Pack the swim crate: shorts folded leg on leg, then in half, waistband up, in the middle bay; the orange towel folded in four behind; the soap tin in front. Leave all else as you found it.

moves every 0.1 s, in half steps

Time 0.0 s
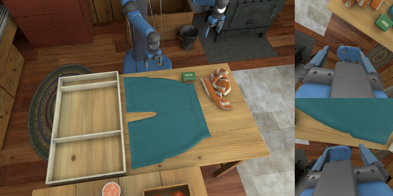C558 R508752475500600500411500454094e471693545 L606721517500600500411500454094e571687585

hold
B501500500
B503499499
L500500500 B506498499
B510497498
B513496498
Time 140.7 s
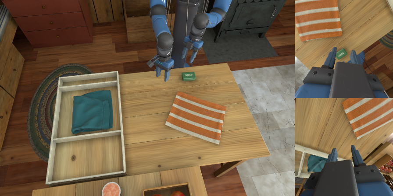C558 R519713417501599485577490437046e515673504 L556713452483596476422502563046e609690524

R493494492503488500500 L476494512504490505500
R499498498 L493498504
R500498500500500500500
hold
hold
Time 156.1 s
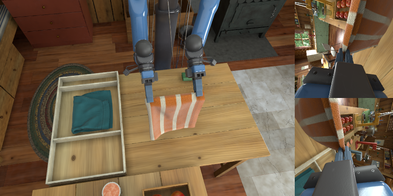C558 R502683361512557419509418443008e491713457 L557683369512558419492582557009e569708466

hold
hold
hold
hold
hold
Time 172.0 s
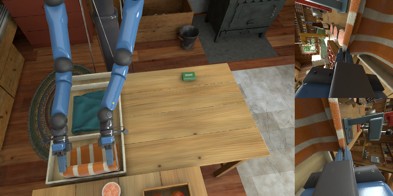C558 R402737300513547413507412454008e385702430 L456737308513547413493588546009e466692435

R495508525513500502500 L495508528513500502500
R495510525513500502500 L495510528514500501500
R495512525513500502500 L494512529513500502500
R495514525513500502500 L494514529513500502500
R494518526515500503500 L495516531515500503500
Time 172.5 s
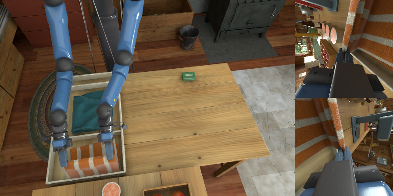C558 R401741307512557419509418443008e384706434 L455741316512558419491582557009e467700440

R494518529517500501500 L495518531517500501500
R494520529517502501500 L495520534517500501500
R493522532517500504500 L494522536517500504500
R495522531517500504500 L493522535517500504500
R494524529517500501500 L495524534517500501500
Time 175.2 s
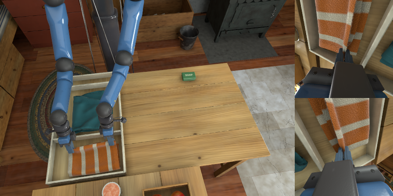C558 R396764331507590458513457411008e384708435 L450764342506591458487542590009e467703443

R500512503 L500514503506500500500
R500512503504500502500 L501512502
R498514504506500500500 L501510502504500502500
R498510501506500500500 L500510503
R498508501 L500506500503500500500
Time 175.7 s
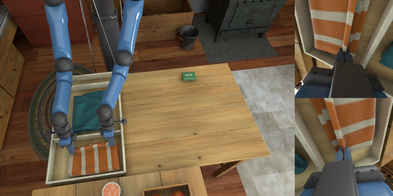C558 R396768331506592462514461409008e384706433 L450768342505592462487538591009e466700441

L500504500
hold
hold
hold
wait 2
L500502500
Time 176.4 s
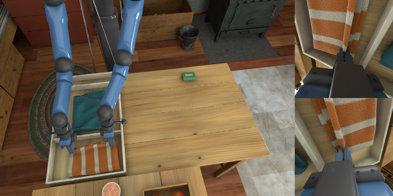C558 R396768331506592462514461409008e384706433 L450768342505593463487538592009e466700440

hold
L500500497
hold
L500500500
L501500502500498500507
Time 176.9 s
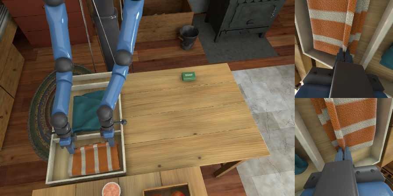C558 R396768331506592462514461409008e384706433 L450768342505593463487538592009e466699440

L500500503
R498500501503500500506 L500500503502500499510
R500500503 L500500503502502499505
R498500504501500502512 L500498503500500500506
R498500504 L500498503
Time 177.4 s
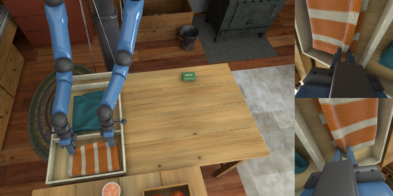C558 R396768332506593463514462408020e384706433 L450768343506593463486538592019e466700441

R500496506500500500505 L498498504500500500506
R500496506 L498498507
R500496506500500500506 L499496508500500500510
R499496508 L499496508
R499496508500500500505 L500496506500500500505
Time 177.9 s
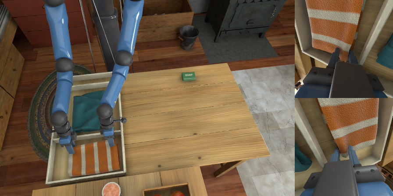C558 R395767334506593463514462408036e384708435 L449768344506593463486537592036e466702443

R500498506 L498498504
R500498503 L498498504
L500498503
R500496500 L500498500
L500496500
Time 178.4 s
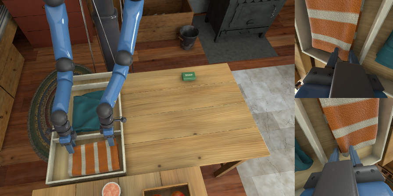C558 R395767334506593463514462408036e384708436 L449767345506593463486537592036e466703443

R500496500
R498492501 L500494500
R500486503 L500488500498500501500
R501480502 L500478500
R500472500497500500500 L501472502
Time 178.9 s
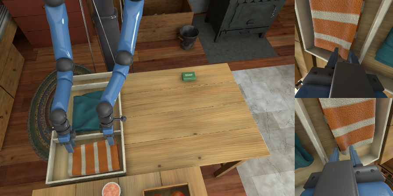C558 R395763334506593463514462408036e384709436 L449764345505593462486538592036e467704444

R500466500 L500466500497500500500
R500464500 L500462503
R501458502497500500500 L500458503497500500500
R500452503494500500500 L500454503494500500500
R498448507493500498500 L500448506493500498500
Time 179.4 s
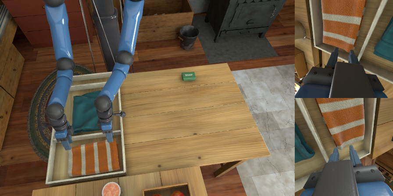C558 R395752335506591459514458410036e384710437 L449752345506591459486541590036e467706446

R498440510493500498500 L498438507493500498500
R499432511492500499500 L498432510493500498500
R499428511492500499500 L498428513493500498500
R499448508 L499448508494500500500
hold
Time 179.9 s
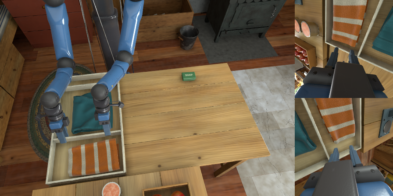C558 R395736338507588453513453413036e383712439 L449736348506588453487547587036e466708448

R500498500 L502498499
hold
hold
R500494500 L498494501
R500482500e500484500 L498484501e500484500
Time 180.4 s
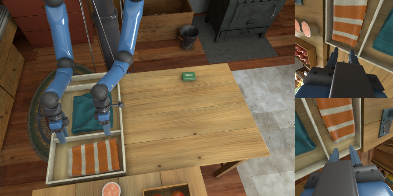C558 R395736337507588454513453413036e383712439 L449736348507588454487547587036e466708448

R498468501e500468503 L500470500e500468500
R500458503e498460501 L501458502e500458500
R501450502e500458500 L501448502e499456498
R500450500e500458497 L501450502e499456498
R500456500e500460500 L500458500e500458500
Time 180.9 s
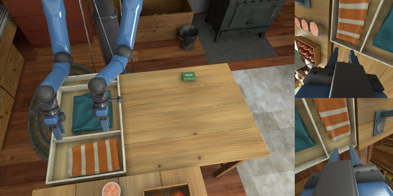C558 R395723337507588454513453413036e383701439 L449723348507588453487547587036e466697448

R500462500e500462500 L500462500e500460500
R500462500e500462500 L500460500e500460500
R500462500e498462501 L498460501e500460500
R500460500e500460500 L500460503e500460500
R501460502e501462502 L501460502e500460500
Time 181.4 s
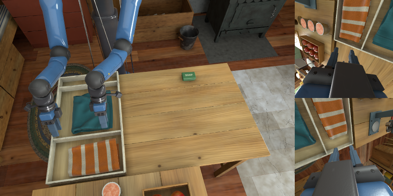C558 R395712337507588454513453413036e383690439 L449712348507588454487547587036e466686448

R501460502e501462502 L500460500e500460500
R498460501e498462501 L500460500e500460500
R498466501e500462503 L500468500e500462503
R500480500e500470506 L500480500e500470503
hold
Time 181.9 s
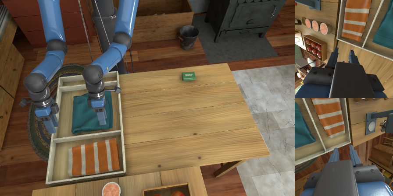C558 R395704337507588454513453413036e383679439 L449704348507588454487547587036e466676448

hold
hold
hold
R500496500
R497498508500500500503 L507498508500498500504
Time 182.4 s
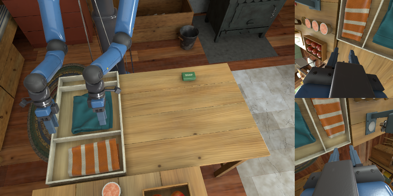C558 R395704337507588454513453413036e383679439 L449704348507588454487547587036e466676448

R489506533 L526502527503492503500
R480512554500500500505 L542508546504486507507
R477514562 L547510552504484507500
R477514562 L550510552504482507503
R479514558 L549512550505482506500
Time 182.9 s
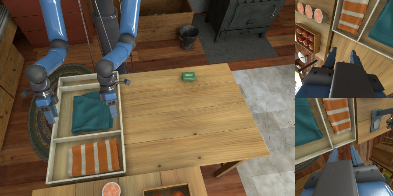C558 R389707352507588453513453413041e381688450 L461706360507590457472543586046e472683456

R479514555500500500504 L549514550505484506504
R479514555 L550514549504484507500
R479514555 L550514549505484509503
R479514552 L549514550507484508500
R479512552500500500504 L550514552505482506504
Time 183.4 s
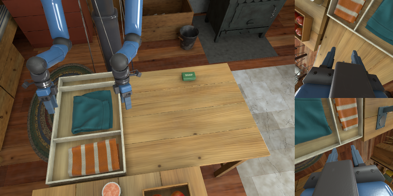C558 R383711367507588453513453413049e378695465 L475710374507592463455536582057e479691466

R481512551 L552514551505482506500
R482512550 L552516551505484506503
R482512547 L552516551504484507500
R483512544500500500504 L552516551504484507503
R483512544 L552516551505484506500
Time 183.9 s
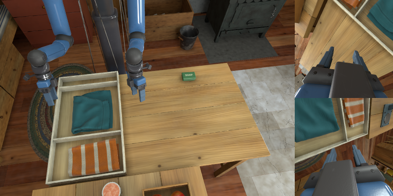C558 R378715381507588453513452413053e376700478 L489715388506594467441530575063e484696477

R484510543 L552518551505482506504
R484510540 L552518551504482507500
R485510537500500500505 L553518552504484507503
R486508536 L553518552505484506500
R488508535 L553518552505482506503
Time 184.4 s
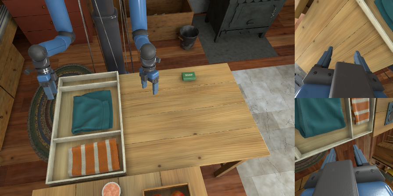C558 R374717392507588453513452413058e376702489 L504720403505596472427522565073e488699488

R488508532 L554520554505482506500
R489508530501500502504 L556520555507482505500
R489506528 L560520557505480503500
R490506525 L562522560505480503505
R491506523 L564524561505480503500
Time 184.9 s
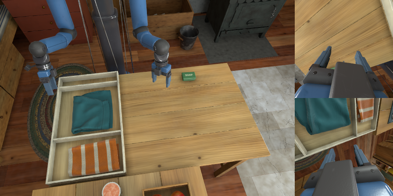C558 R371719399507588453513453413062e377702498 L521726419504597478415515551078e489701498

R493504522502502499504 L565524560507480502503
R494504518 L564526561508480503500
R493504514500500500500 L564526561507480505500
R494504511 L564526561505480503500
R497502508500500500504 L565526560507480502505
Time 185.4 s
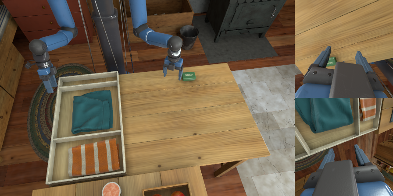C558 R369720404507588454513453413070e377702502 L539733436504599484407509534086e489702504

R498500507 L562526557507482502500
L558528555505482503503
L556528552505480503500
R500500500 L553526549505480503500
L549526545507480502500
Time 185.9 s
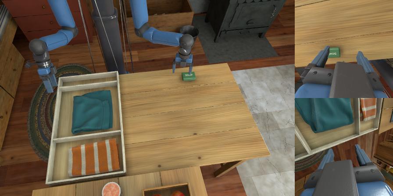C558 R369721404507588453513453413070e378702503 L555741451502599490401504517089e491702504

L544528541508480503505
L538528538507480505500
L534526534505482503500
L530526529506488500500
L528528526504492499500
